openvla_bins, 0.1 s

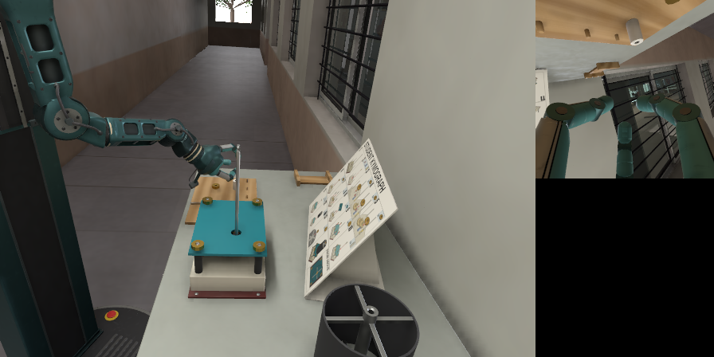R -111 -51 1091, 57 4 82, -32 -91 27, 33, tips 0 -25 152, 22 12 152, -21 12 153. Base. Camera 586, 6 -90 -44

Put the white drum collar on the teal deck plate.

125 129 133 114 115 115 57 128 128 128 128 128 128 128 128 128 128 128 128
